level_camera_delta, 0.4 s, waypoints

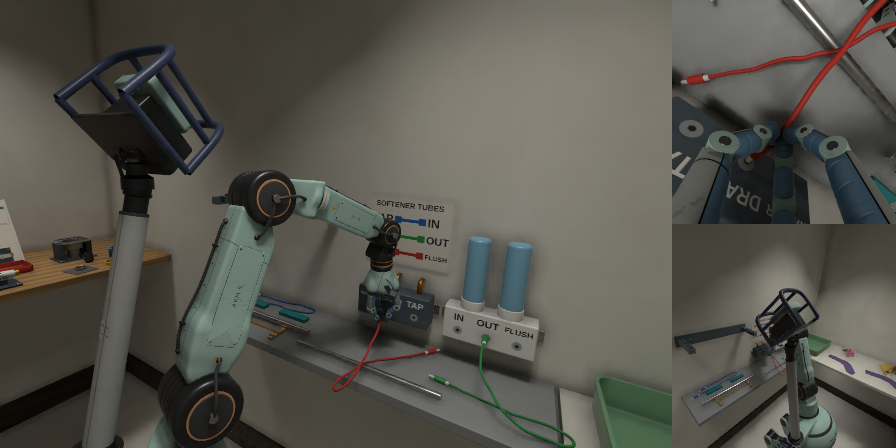R 141 428 855, 7 99 11, -94 3 34, 1, tips 0 -13 148, 5 5 147, -5 3 148. Base. Camera 542, 1 19 98, 100 -4 0

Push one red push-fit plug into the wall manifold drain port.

R502500503500500500511t500518491i481487486m522487484 B500500500
